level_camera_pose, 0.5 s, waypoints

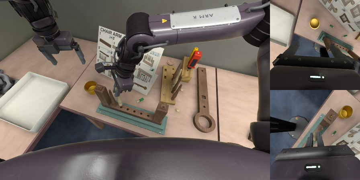R -81 436 250, -33 93 -14, -41 0 91, 12. L -280 351 352, 0 100 0, 100 0 4, 110. Base. Camera 684, 0 86 51, 100 0 0
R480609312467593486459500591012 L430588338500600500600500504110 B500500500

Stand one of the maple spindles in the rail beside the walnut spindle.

R480609313467593486460500591000
